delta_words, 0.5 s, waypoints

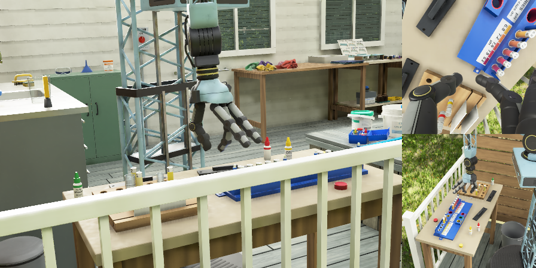R 22 298 1254, 5 100 -4, 78 -6 -62, 25, tips 0 -25 176, 30 122 159, 0 23 178, -30 125 157. Camera 432, -1 21 98, 100 5 0

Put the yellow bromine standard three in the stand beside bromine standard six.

R left 120 down 23 near 21 tipaway 0 open 1t500500500i500503497m500500500r500499501
